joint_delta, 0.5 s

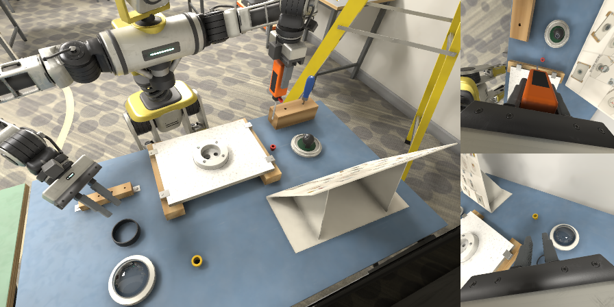R joints 64 91 -66 123 -88 38 -4, 451 -292 197, 63 43 -65, 57 -82 1, 21. L joints 115 60 -86 112 112 -109 -44, 367 259 299, -1 1 -100, 99 -17 -1, 42. Torso joints 408. Base. Camera 814 -197 705, -54 34 -77, 53 85 1

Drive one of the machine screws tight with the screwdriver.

R500501500500501499499500 L494300492474523577663490 B500500500
